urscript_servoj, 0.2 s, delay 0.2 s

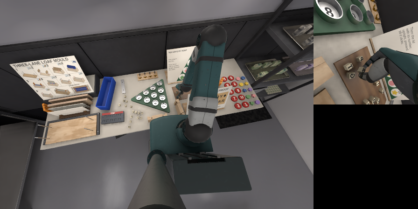R joints 9 53 129 -31 -42, 450 -75 43, -8 -39 -92, 89 39 -25, 5, tips 15 32 124, 16 61 125, 6 44 71. Torso joints 827. Base. Head -3 68. Camera -2 170 893, 37 -2 -93, -5 -100 0
servoj([0.1627, 0.9312, 2.2521, -0.5373, -0.7252])
rq_move(242)
set_thumb([0.015, 0.032, 0.124])
set_index([0.016, 0.061, 0.125])
set_middle([0.006, 0.044, 0.071])
set_torso([0.827])
set_base([0.000, 0.000, 0.0000])
set_head([-0.0461, 1.1871])

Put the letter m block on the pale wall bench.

servoj([0.0344, 0.7725, 2.3711, -0.4695, -0.8288])
rq_move(255)
set_thumb([0.016, 0.042, 0.121])
set_index([0.017, 0.050, 0.122])
set_middle([0.006, 0.044, 0.067])
set_base([0.000, 0.000, 0.0004])
